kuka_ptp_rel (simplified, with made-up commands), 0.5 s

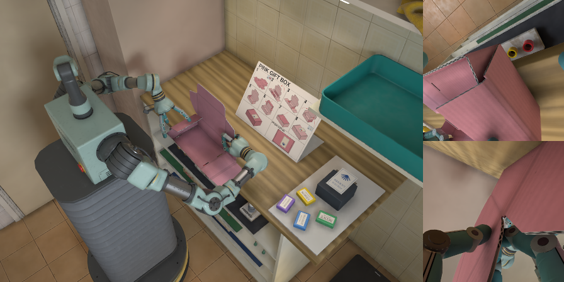R joints 33 30 -22 69 144 -97 -140, 533 -140 901, 5 98 -20, -99 7 9, 0, tips 0 -10 144, 3 3 141, -7 4 143. L joints 45 39 -53 123 100 -104 8, 409 91 883, 8 -42 -90, 7 90 -42, 142, tips 0 81 147, 70 -41 147, -69 -40 147. Torso joints 386. Base. Camera -184 -1024 2191, 38 53 -76, 77 -63 -5

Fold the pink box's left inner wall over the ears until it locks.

R: PTP_REL {A1 0.03, A2 -0.02, A3 -0.01, A4 -0.06, A5 0.00, A6 -0.02, A7 -0.01}
R: GRIP(6.8)
L: PTP_REL {A1 -5.90, A2 0.23, A3 1.82, A4 4.35, A5 -12.39, A6 3.06, A7 -3.54}
L: GRIP(124.5)
L: SET_thumb({thumb_x 0.0, thumb_y -11.7, thumb_z 0.0})
L: SET_index({index_x -9.8, index_y 6.0, index_z -0.1})
L: SET_middle({middle_x 10.4, middle_y 5.7, middle_z -0.5})
